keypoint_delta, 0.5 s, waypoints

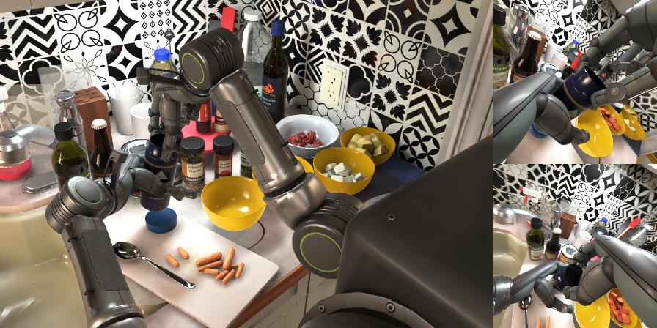R -140 544 827, -20 98 -7, -32 1 95, 44, tips 18 23 148, 28 84 149, 7 84 149, -12 51 67, -26 50 61. L -116 637 838, 83 43 35, 41 -5 -91, 75, tips 18 -6 148, 25 -99 149, 5 -99 149, -15 -99 145, -33 -118 125. Camera 759, 1 58 81, 100 -2 0

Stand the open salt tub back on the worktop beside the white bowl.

R500500500495499514505499486t502532492i498485496m500483494r500500500l501500500 L500500500506500487494501512t500505500i500492500m500491500r500492500l500497499
